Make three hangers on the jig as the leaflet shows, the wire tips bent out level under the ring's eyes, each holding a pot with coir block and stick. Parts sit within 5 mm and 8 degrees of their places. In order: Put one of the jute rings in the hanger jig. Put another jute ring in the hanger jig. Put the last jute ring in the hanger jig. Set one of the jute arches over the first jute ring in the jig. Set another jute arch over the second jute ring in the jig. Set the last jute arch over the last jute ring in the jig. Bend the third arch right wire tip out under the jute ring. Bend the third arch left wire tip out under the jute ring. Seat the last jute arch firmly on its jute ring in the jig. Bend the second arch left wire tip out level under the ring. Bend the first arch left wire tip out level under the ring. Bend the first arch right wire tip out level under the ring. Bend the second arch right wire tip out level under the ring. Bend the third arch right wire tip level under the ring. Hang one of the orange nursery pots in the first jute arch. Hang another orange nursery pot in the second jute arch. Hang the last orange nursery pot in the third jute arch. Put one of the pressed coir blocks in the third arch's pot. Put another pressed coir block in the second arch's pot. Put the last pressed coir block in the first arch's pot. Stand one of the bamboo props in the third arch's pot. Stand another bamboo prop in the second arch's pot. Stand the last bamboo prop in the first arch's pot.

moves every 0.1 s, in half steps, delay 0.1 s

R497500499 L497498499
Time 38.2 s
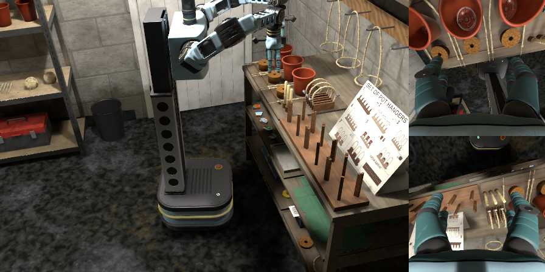C535 R559712680500600500504500600112t519434631i519566631m481566631r481434631e510649621 L578727773500600500496500400112t519566631i519434631m481434631r481566631e523683825

B495500500
B482500500
B467500501
B455500501
B450500501
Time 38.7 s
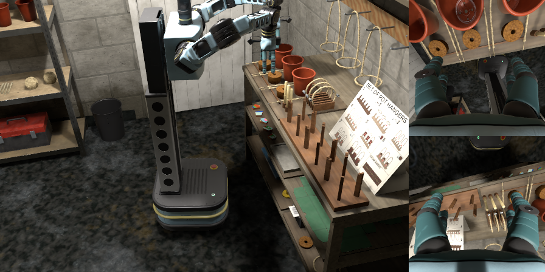C535 R547712680500600500504500600112t519434631i519566631m481566631r481434631e497649621 L566727774499600500496500400112t519566631i519434631m481434631r481566631e509683826

B452500501
R506502499 B462500501
B477500501
hold
hold
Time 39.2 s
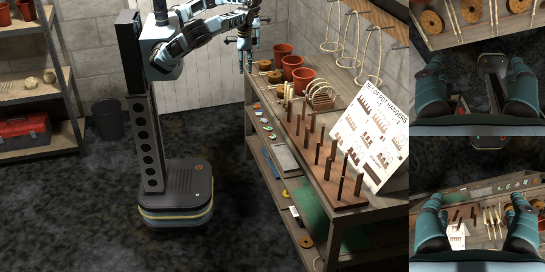C535 R528712681500600500503500600112t519434631i519566631m481566631r481434631e481649623 L547726775500600500496500400112t519566631i519434631m481434631r481566631e493683826

hold
hold
hold
hold
hold
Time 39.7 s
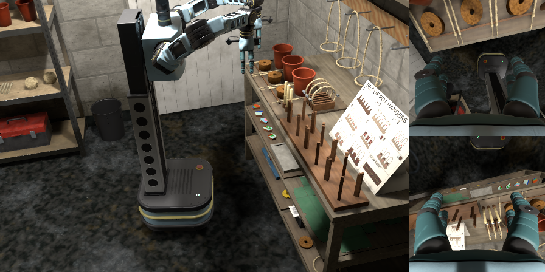C535 R530712681500600500503500600112t519434631i519566631m481566631r481434631e481649623 L548727775500600500497500400112t519566631i519434631m481434631r481566631e493683827

hold
hold
hold
hold
hold
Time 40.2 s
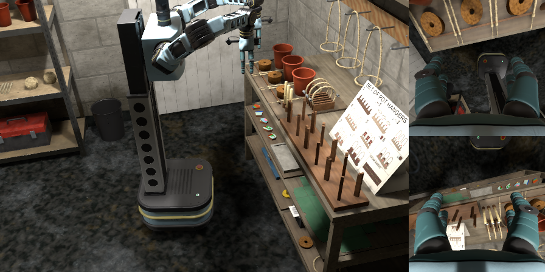C535 R530712681500600500503500600112t519434631i519566631m481566631r481434631e481649623 L548727775500600500496500400112t519566631i519434631m481434631r481566631e493683827

R497492499e503494501 L497492499e503494498
R499480498e503480501 L499480498e503480498
R499462498e503462501 L499462498e503462498
R497444499e501448502 L497444499e503448498
R497430499e499442503 L497430499e502440496
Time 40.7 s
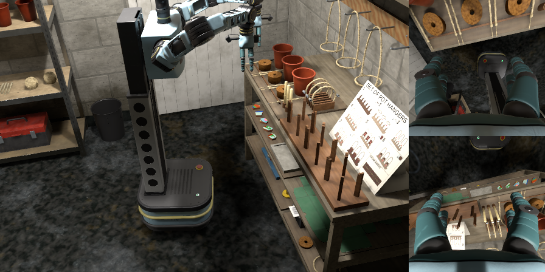C535 R530707681500600500503500600112t519434631i519566631m481566631r481434631e481644622 L549722775500600500497500400112t519566631i519434631m481434631r481566631e493678827

R497434499e502444503 L497432499e502442496
R497438499e502446503 L497438499e502444496
R497444499e504448502 L497444499e502446499
R497446499e504446502 L498446501e502446499
R497448499e504446502 L497448499e502446499
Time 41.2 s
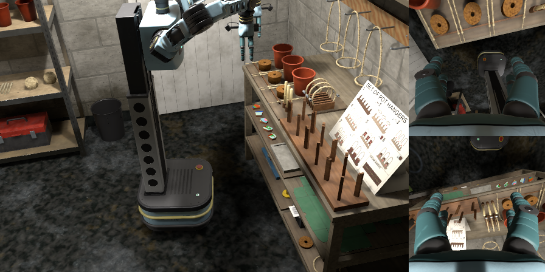C535 R530695681500600500503500600112t519434631i519566631m481566631r481434631e480635623 L548710775500600500496500400112t519566631i519434631m481434631r481566631e493668826

R497456499e505448501 L497454499e502448499
R497470499e505462501 L497470499e502462499
hold
hold
hold
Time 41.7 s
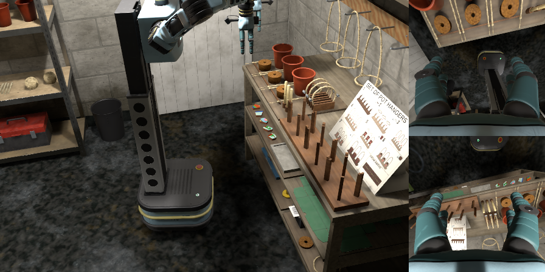C535 R530688681500600500503500600112t519434631i519566631m481566631r481434631e481626623 L548703775500600500497500400112t519566631i519434631m481434631r481566631e493659827

hold
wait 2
R494502506503496501500
R490508515509490507500
R483518531516480511500
R473526548528468516500
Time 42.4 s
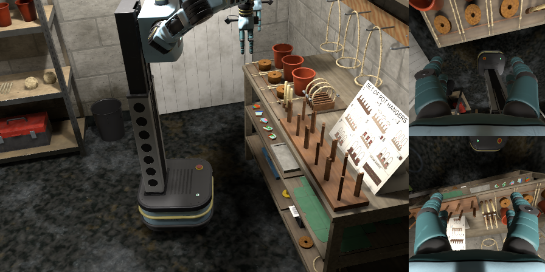C535 R529689683498600502500498600112t519434631i519566631m481566631r481434631e482627622 L548703775500600500497500400112t519566631i519434631m481434631r481566631e493659827

R462530566540458521500
R454532583554450524500 L497498499
R446528594566442526500e540566488
R443520603581440524500e539578487
R442506611596442520500e536590483
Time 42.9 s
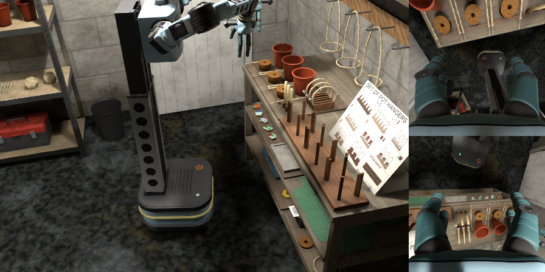C535 R522695697480594526475469592112t519434631i519566631m481566631r481434631e487635621 L548703775500600500496500400112t519566631i519434631m481434631r481566631e493659827

R447490610609448515500e533604481
R458472606620458506500e527616479
R479456594627474499500e515626475
R509440578633498489500e504634475
R562412561635534481500e484638470
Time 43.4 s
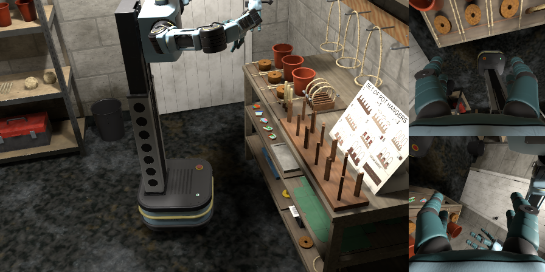C535 R512690722455547576454415525112t519434631i519566631m481566631r481434631e494660616 L548703775500600500497500400112t519566631i519434631m481434631r481566631e493659827

R632380531628580478500e470632469
R699370483608620483500e454622465
R742398418575646498500e445606465
R752460356538652517500e437598468
R733544309507646543500e430592472
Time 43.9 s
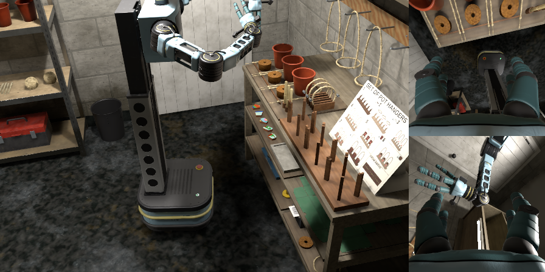C535 R540668725507482598443419489112t519434631i519566631m481566631r481434631e489679611 L548703775500600500497500400112t519566631i519434631m481434631r481566631e493659827

R687628285479626566500e424592477
R619694284462598585500e420588482
R534740306448558600500e417580486
R454752344448518605500e415572490
R394732384459484601500e415562494
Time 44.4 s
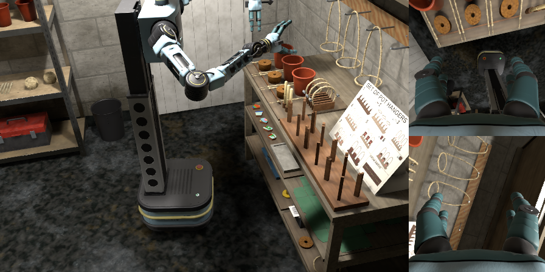C535 R577697681579522558498407538112t519434631i519566631m481566631r481434631e470698605 L548703775500600500496500400112t519566631i519434631m481434631r481566631e493659827

R357698422479460587500e420554498
R341656450497448569500e423548503
R339614467513442553500e427540506
R349574475524442537500e432532507
R361544480531448526500e439524506
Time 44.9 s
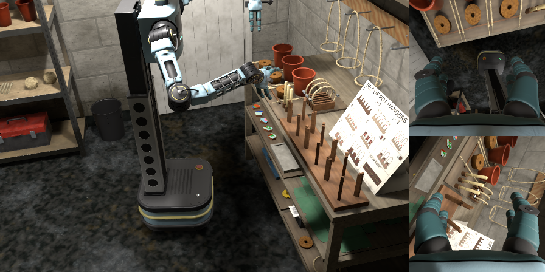C535 R548734667538560570531420552112t519434631i519566631m481566631r481434631e453707605 L548703775500600500496500400112t519566631i519434631m481434631r481566631e493659827

R379520480536454514500e445518505
R398504481535462507500e454514504
R417494481532470502500
R437490484525478499500
R456490489520486498500
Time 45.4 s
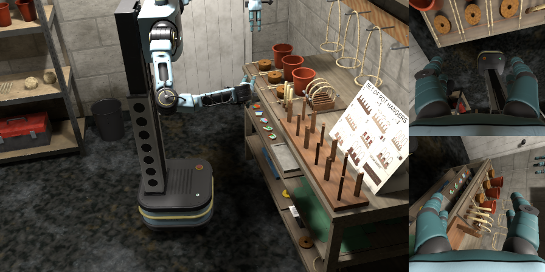C535 R527737664513546588525413542112t519434631i519566631m481566631r481434631e444710605 L548703775500600500497500400112t519566631i519434631m481434631r481566631e493659827

hold
R487496498
hold
R496498500500498500500
hold
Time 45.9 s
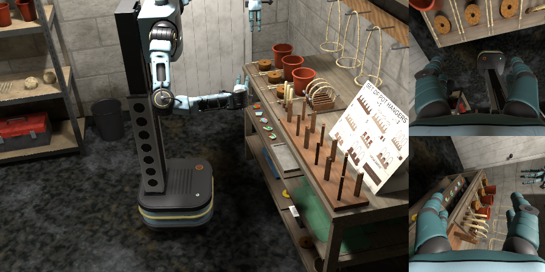C535 R522736662507538592522409536112t519434631i519566631m481566631r481434631e441710606 L548703775500600500496500400112t519566631i519434631m481434631r481566631e493659827

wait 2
L497500495496502500500
L498506480488504500500
L499512459474506499500
L499514436460510498500
L499514412445512497500
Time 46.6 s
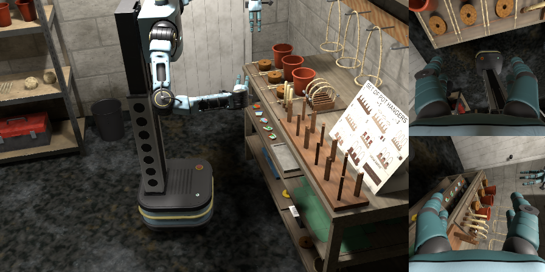C535 R522736662507538592521409536112t519434631i519566631m481566631r481434631e441710606 L548704770500600492494492401112t519566631i519434631m481434631r481566631e493661827

L501504391430512495500
L506490376414508492500
L512468370401502489500
L525444376391490485500
L543418396383476483500
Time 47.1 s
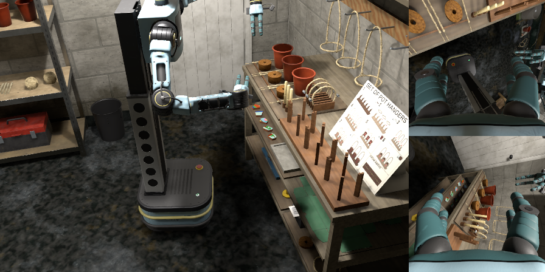C535 R522736662507538592521409536112t519434631i519566631m481566631r481434631e441710606 L550703746501581442487442420112t519566631i519434631m481434631r481566631e492670828

L569398432380458482500
L595388479382438481500
R498500501 L621394540389418484500
L638418604400398492500e448562522
L645456656411384506500e449560516
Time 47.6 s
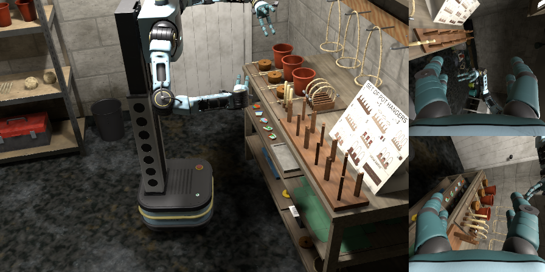C535 R522736662507538592521409536112t519434631i519566631m481566631r481434631e441710606 L568681736537514408494402482112t519566631i519434631m481434631r481566631e484684832

L635496674417380525500e460556507
L612540666419382548500e476562491
L584590650421388567500e490564478
L545644631428396587500e494564474
L501690620434404601500e491562473
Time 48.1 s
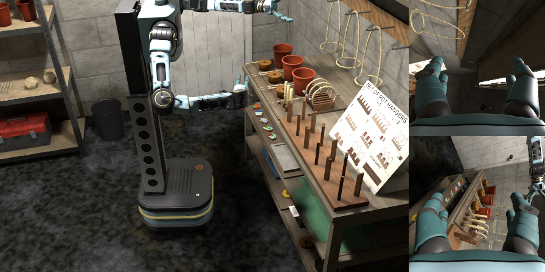C535 R522736662507538592521409536112t519434631i519566631m481566631r481434631e441710606 L592681766590491457508407536112t519566631i519434631m481434631r481566631e479692832

L456710646433406611500e473552486
L417694686429408612500e452534505
L387658706427410601500e435514524
L367618692432418589500e433498532
L361582658441428577500e438488532
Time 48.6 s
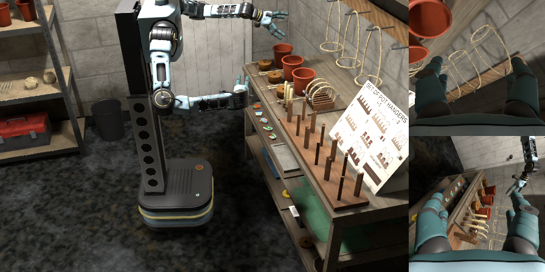C535 R522736662507538592521409536112t519434631i519566631m481566631r481434631e441710606 L586719800585552509521451585112t519566631i519434631m481434631r481566631e472701832

L364552620449440567500e447482529
L377528586455452557500e456480524
L392512561463462547500e465480519
L410500541471470538500
L430496527478478529500
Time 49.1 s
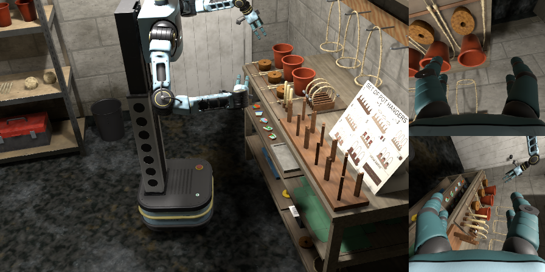C535 R522736662507538592521409536112t519434631i519566631m481566631r481434631e441710606 L559732825548587510496491599112t519566631i519434631m481434631r481566631e460697838

L451494515484486521500
hold
L485496502
hold
L496498500
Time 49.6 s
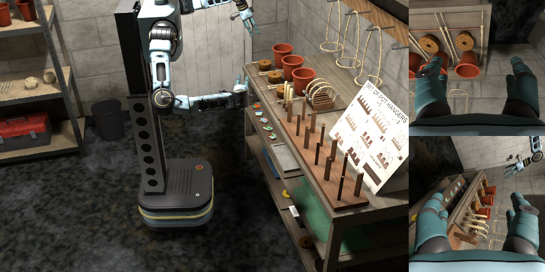C535 R522736662507538592521409536112t519434631i519566631m481566631r481434631e441710606 L550731829535594505486500599112t519566631i519434631m481434631r481566631e457695840

hold
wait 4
L496498500
hold
hold
L497498499
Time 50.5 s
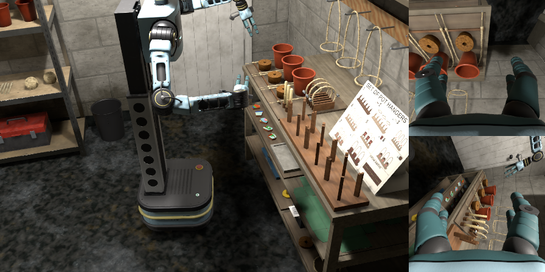C535 R522736662507538592521409536112t519434631i519566631m481566631r481434631e441710606 L549731829534594505486500599112t519566631i519434631m481434631r481566631e456695840

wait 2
R497496499 L497496499
R497486499e502488499 L497486499e504488500
R497470499e502470499 L497470499e504472500
R497454499e502454499 L497454499e504456500
R497448499e503448501 L497448499e502448499
R497454499e503452501 L497452499e502452499
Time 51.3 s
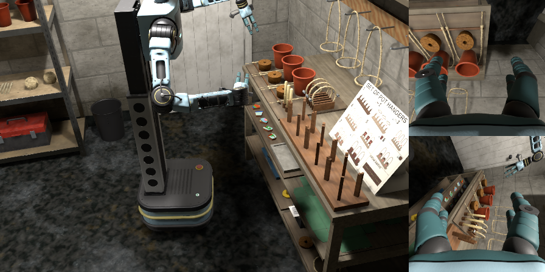C535 R522731662507538592521409536112t519434631i519566631m481566631r481434631e441704606 L549726829534594505486500599112t519566631i519434631m481434631r481566631e457689840

R498468501e503468501 L497468499e502468499
hold
hold
hold
hold
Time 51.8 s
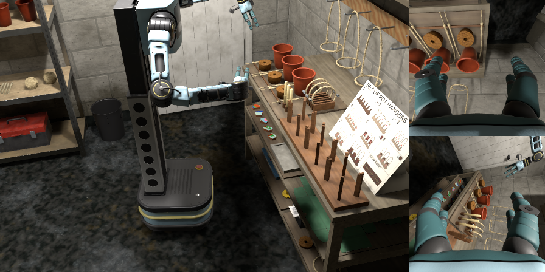C535 R522726662507538592521409536112t519434631i519566631m481566631r481434631e442700606 L549721829534594505486500599112t519566631i519434631m481434631r481566631e457685840

hold
B501497500
B503492500
B506485501
R500502493 B509478501
B512471501
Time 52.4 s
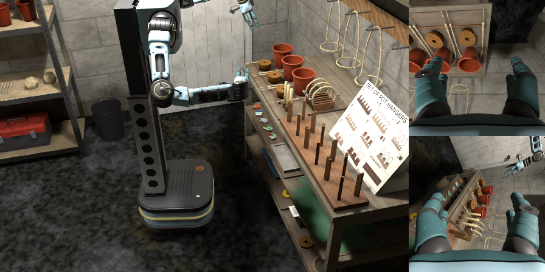C535 R523725660507539592521409537112t519434631i519566631m481566631r481434631e443700602 L550721826534594504486501599112t519566631i519434631m481434631r481566631e458685836

B514465502
B516460502
B519455502
B521450502
B522445503
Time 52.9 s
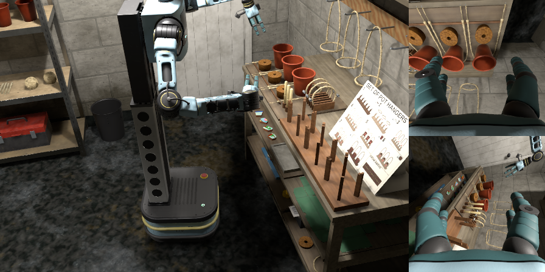C535 R532726637506539592521409537112t519434631i519566631m481566631r481434631e454700576 L558721804534594505485500599112t519566631i519434631m481434631r481566631e466685810

B523442503
B525439502
B526437502
B526435503
B526435503
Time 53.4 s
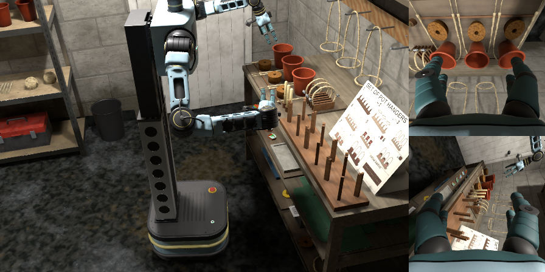C535 R545726604505538592521409537112t519434631i519566631m481566631r481434631e468700542 L570721771534594505484500599112t519566631i519434631m481434631r481566631e478685776

L497498499 B526435503
B526435503
B526436503
B525439503
B524442503
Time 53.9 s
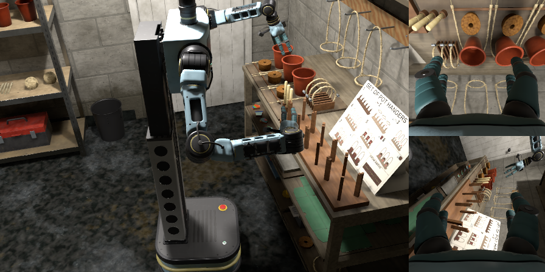C535 R560726569504538592520409537112t519434631i519566631m481566631r481434631e483700507 L582721736534594506483500599112t519566631i519434631m481434631r481566631e491685741

B522445502
B521449502
B519454502
B517459502
B514465502
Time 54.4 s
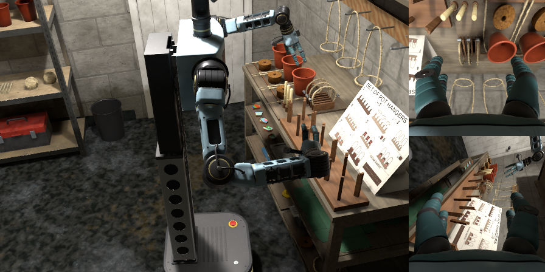C535 R572726541503538592520409537112t519434631i519566631m481566631r481434631e495700480 L593721708534594506482500598112t519566631i519434631m481434631r481566631e501685714

B512471501
B509477501
B506483501
B504490501
hold
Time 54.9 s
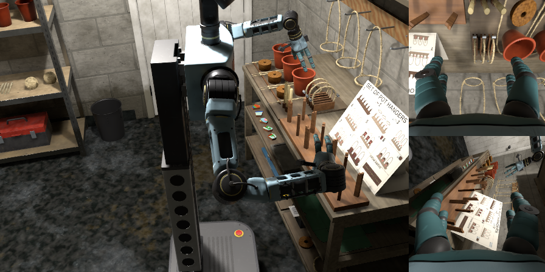C535 R578726529503538592520409537112t519434631i519566631m481566631r481434631e500700469 L598721696534594506482500598112t519566631i519434631m481434631r481566631e504685704

hold
hold
hold
hold
hold
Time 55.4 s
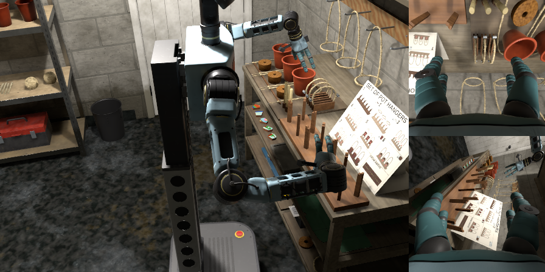C535 R578726529503539592520409537112t519434631i519566631m481566631r481434631e500700468 L598721696534594506482500598112t519566631i519434631m481434631r481566631e505685703

hold
hold
L508516502t500498500i500502500m500502500r500498500
L523532503t500488500i500512500m500512500r500488500
L538554505t500488500i500512500m500512500r500488500
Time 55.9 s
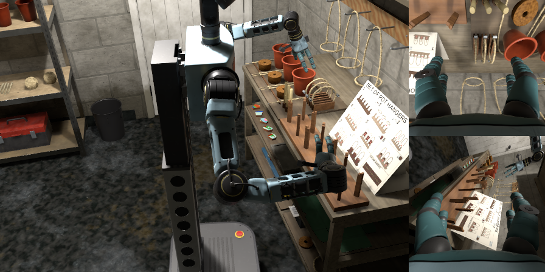C535 R578726528503538592520409537112t519434631i519566631m481566631r481434631e500700468 L598722696534594506482500598112t519565631i519434631m481434631r481566631e505685703

L550568506t500489500i500511500m500511500r500489500
L558582508t500489500i500511500m500511500r500489500
L562588507t500489500i500511500m500511500r500489500
L561586506t500489500i500511500m500511500r500489500
L554576505t500489500i500511500m500511500r500489500
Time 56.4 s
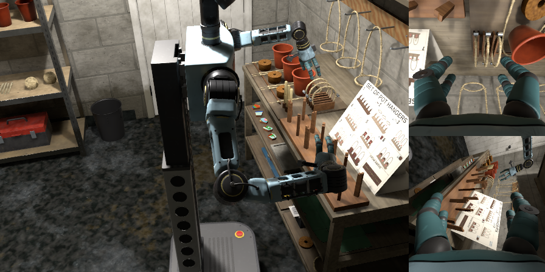C535 R578726528503538592520409537112t519434631i519566631m481566631r481434631e500700468 L610738698533594506482501598075t519545631i519454632m481454632r481546632e516694696

L544562504502498499500t500489500i500511500m500511500r500489500
L534548503t500489500i500511500m500511500r500489500
L520530502t500488500i500511500m500511500r500488500
Lt500488500i500512500m500512500r500488500
Lt500489499i500513499m500513499r500487499
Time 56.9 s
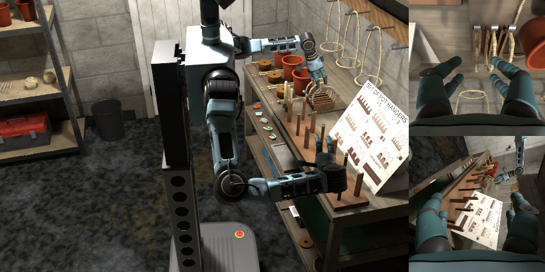C535 R578726528503538592520409537112t519434631i519566631m481566631r481434631e500700468 L618749699533594506481500598041t519527632i519469632m481469632r481530632e523697690

Lt500494499i500508499m500506499r500494499
Lt500497500i500506500m500506500r500494500
Lt500498499i500504499m500504499r500496499
Lt500490497i500515495m500516495r500485495
Lt500497499i500506498m500506498r500495498
